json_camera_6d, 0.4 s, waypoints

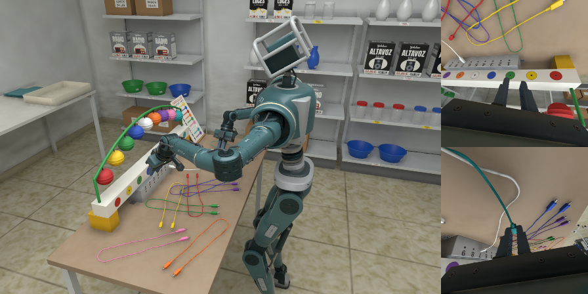R -5 30 1700, -28 96 -6, 86 22 -45, 11. L -277 100 1294, -44 56 70, -63 36 -69, 23. Base. Camera 890, -1 -89 -46
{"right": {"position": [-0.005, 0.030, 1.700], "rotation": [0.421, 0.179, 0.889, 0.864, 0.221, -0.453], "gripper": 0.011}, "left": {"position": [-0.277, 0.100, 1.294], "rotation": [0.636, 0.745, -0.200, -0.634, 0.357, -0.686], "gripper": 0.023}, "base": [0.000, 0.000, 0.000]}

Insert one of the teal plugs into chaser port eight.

{"right": {"position": [-0.075, 0.044, 1.674], "rotation": [0.755, 0.350, 0.555, 0.404, 0.418, -0.814], "gripper": 0.000}, "left": {"position": [-0.278, 0.099, 1.294], "rotation": [0.636, 0.745, -0.200, -0.634, 0.357, -0.686], "gripper": 0.023}, "base": [-0.001, 0.000, 0.000]}
